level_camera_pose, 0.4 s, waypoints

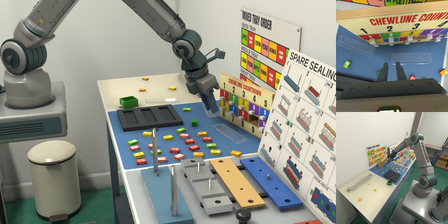R 122 484 1302, 33 93 17, 47 -1 -88, 22. Base. Camera 558, -1 36 93, 100 3 0
R530621576533593517547499412022 B500500500

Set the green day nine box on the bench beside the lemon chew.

R507619595522597511547499412044
